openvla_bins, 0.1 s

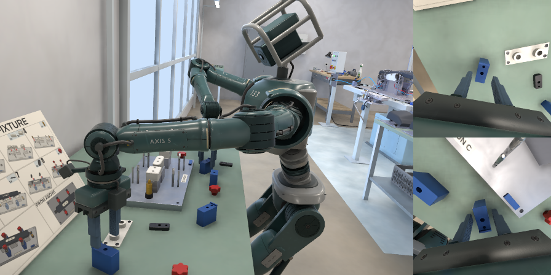R 0 97 1270, -7 96 28, -82 -21 53, 44. L -213 206 689, -7 96 28, 46 -22 86, 44. Base. Camera 482, 7 -96 -28

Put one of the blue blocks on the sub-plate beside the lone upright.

128 129 128 128 128 128 8 128 128 128 128 128 128 101 128 128 128
